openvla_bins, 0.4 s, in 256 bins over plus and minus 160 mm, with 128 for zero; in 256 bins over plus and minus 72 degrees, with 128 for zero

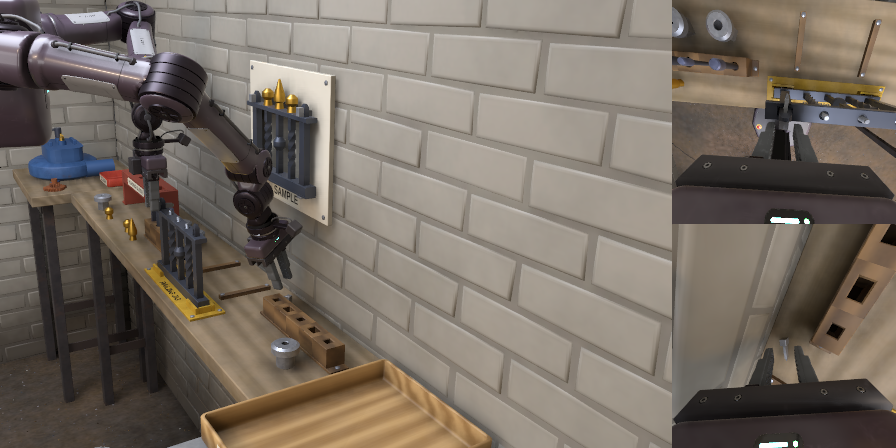R -118 120 1463, 24 84 49, -47 54 -70, 29. L -430 -47 1560, -3 95 32, 53 28 -80, 26. Base. Camera 1458, 3 -95 -31

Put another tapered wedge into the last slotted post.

133 148 140 128 128 128 56 105 132 128 129 109 121 106 128 128 128
